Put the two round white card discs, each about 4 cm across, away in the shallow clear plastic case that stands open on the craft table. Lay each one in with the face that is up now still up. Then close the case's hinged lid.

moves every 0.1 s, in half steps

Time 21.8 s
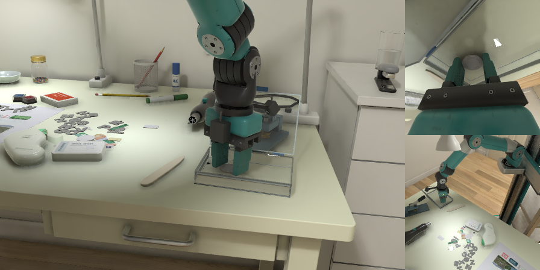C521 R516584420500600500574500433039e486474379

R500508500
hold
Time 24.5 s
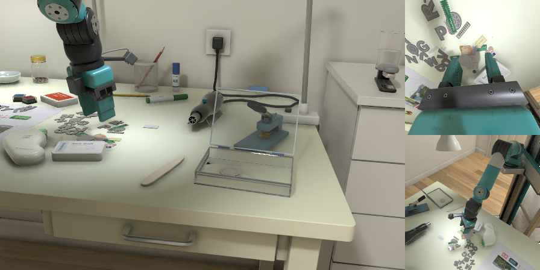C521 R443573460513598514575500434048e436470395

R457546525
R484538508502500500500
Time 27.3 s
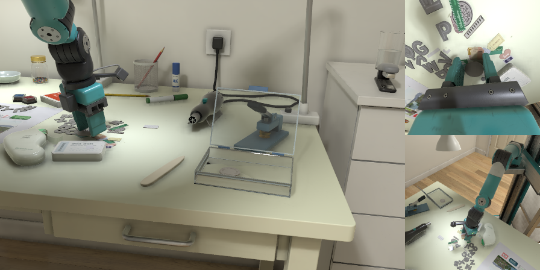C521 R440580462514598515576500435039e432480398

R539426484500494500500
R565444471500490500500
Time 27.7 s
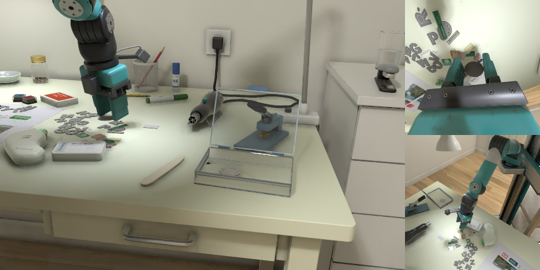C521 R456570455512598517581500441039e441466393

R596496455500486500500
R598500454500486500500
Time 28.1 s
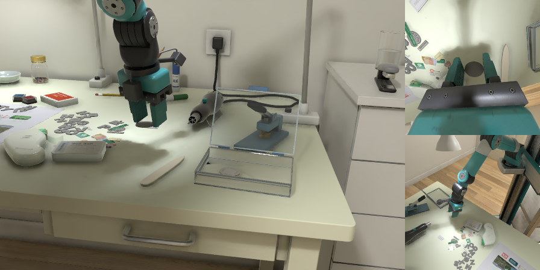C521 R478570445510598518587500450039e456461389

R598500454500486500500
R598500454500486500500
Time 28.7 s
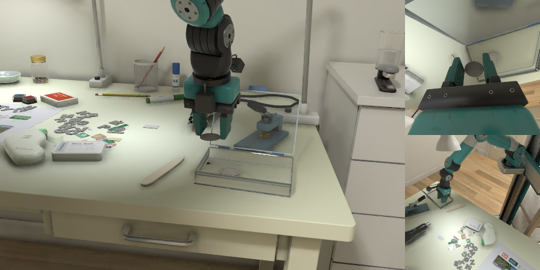C521 R511570430507598519594500466039e478461379

R598500454500486500500
R592506456500488500500
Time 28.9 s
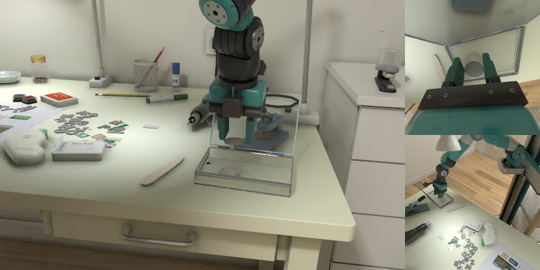C521 R521570425506598520596500471039e485462375

R585514460500488500500
R557524473
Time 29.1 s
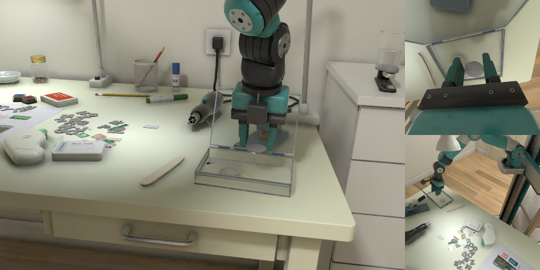C521 R530572421505598520597500475039e491465371

R524532488
R504520499
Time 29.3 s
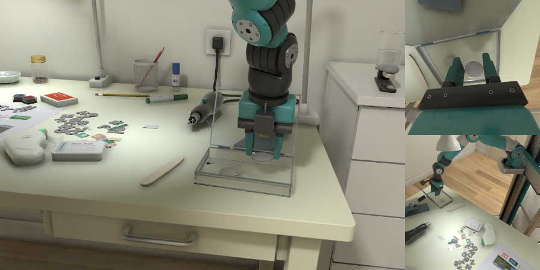C521 R532575421505598520597500475039e493469371

R502506500500498500500
hold
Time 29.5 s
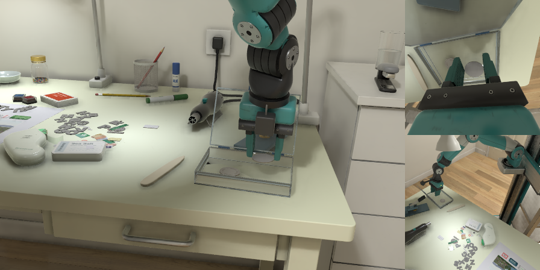C521 R532575421505598520597500476039e494469371

hold
R500508502
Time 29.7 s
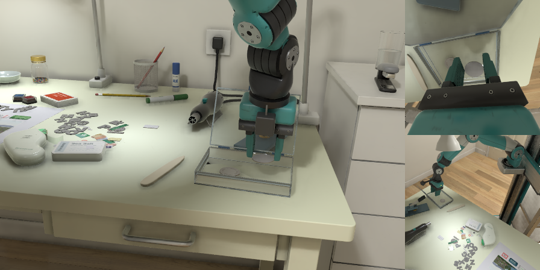C521 R532575421505598520597500476039e494469371

R500518502
R500530502
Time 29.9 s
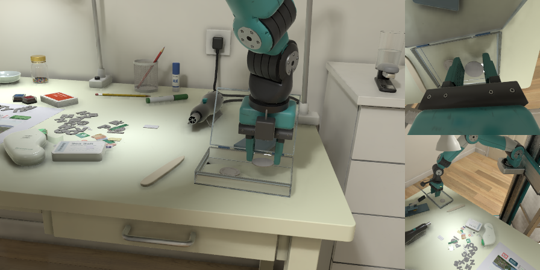C521 R532578421505598520597500476039e494471371

R500534502
R500530500
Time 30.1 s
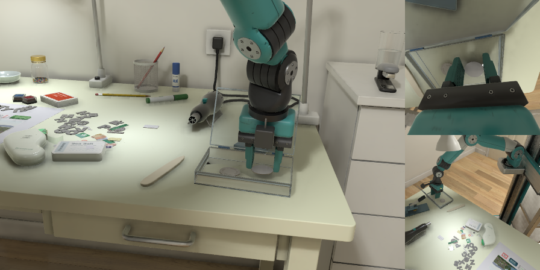C521 R532582421505598520597500476039e495474372

R500518500
R500510500
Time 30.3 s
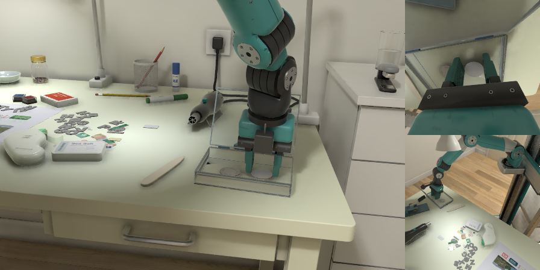C521 R532584421505598520597500476039e495476372

hold
hold
R500500500500500500508
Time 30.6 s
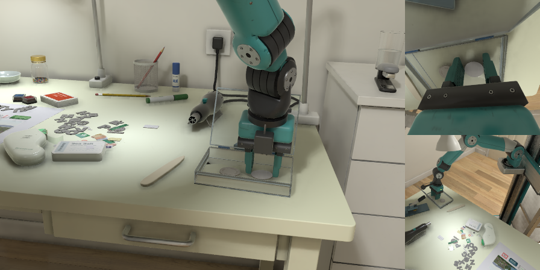C521 R532584421505598520597500476039e495476373

hold
hold
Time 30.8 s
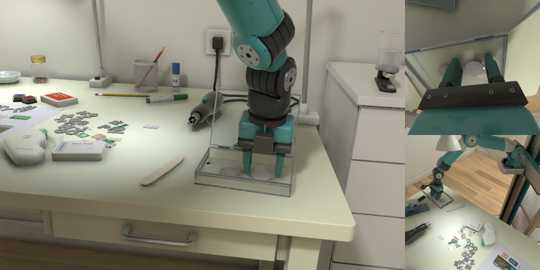C521 R532584421505598520597500476047e495476373

hold
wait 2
R500482500
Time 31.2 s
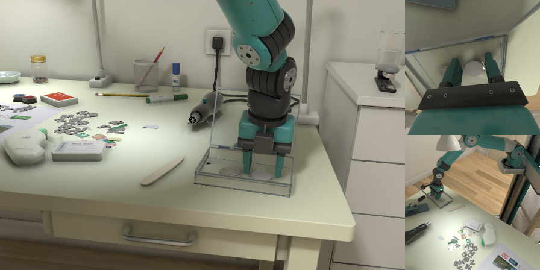C521 R532584421505598520597500476047e495476373

R499462502500500500503
R497436513502500500500
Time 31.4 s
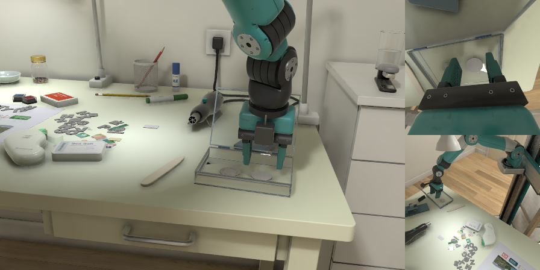C521 R532578422505598520597500476050e495473372

R492416525502500500504
R491404535504500499500
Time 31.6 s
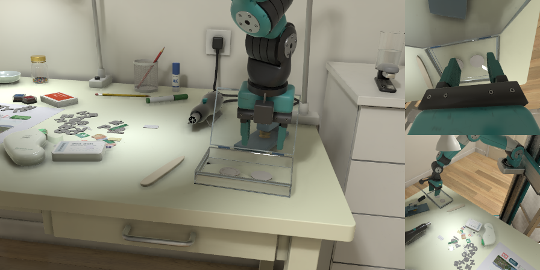C521 R531568425505597522597500476054e492467371

R488402542506500499503
R489404544506498499500
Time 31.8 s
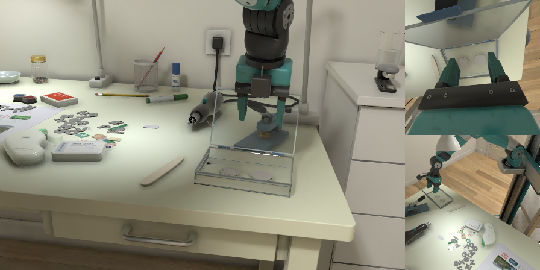C521 R530557430506597524597500476057e489461371

R490406550504498499500
R498424565504500499500
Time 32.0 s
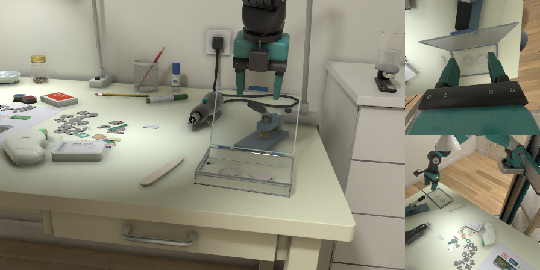C521 R529547435506596525597500476057e486457370

R507442583
R514472587
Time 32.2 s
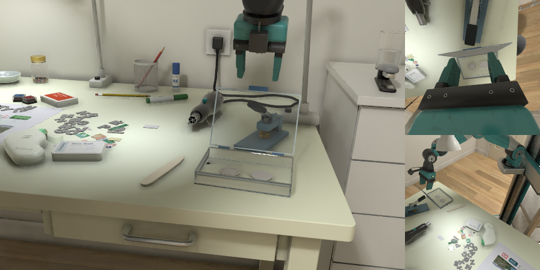C521 R530542445507596526597500476057e485460373

R519492582502500500503
R517518568
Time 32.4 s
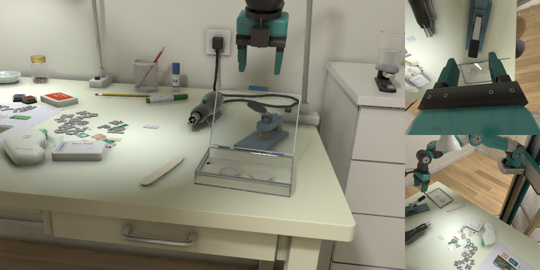C521 R532542454507596526597500476060e486469378

R511552543
R505570521
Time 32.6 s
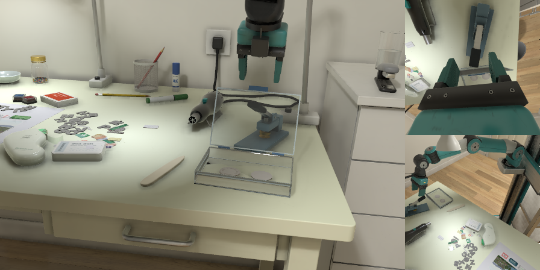C521 R532549457506596526597500476060e487480381

R500556502
R499532496
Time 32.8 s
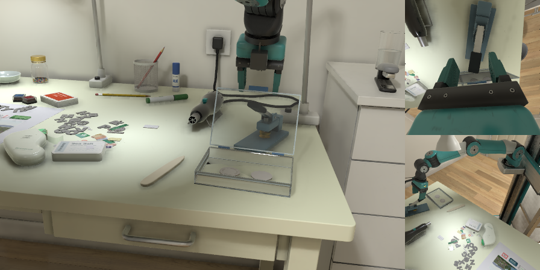C521 R532554457507596527597500476060e487484382

R499514496
hold
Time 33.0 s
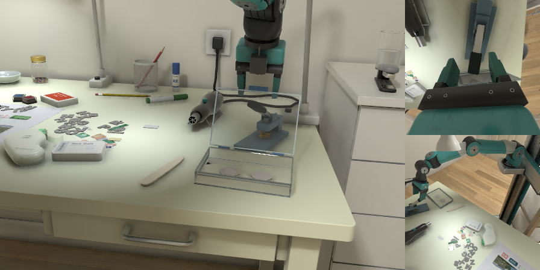C521 R532555457507596527597500476060e487484382

hold
hold
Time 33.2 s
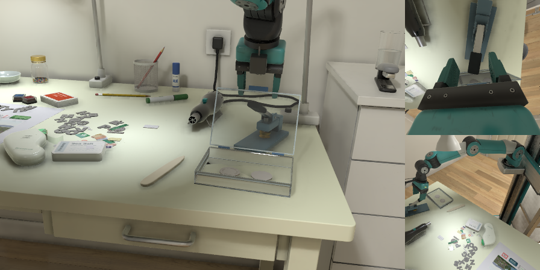C521 R532555457507596527597500476060e487484382

R497498488
R494496475
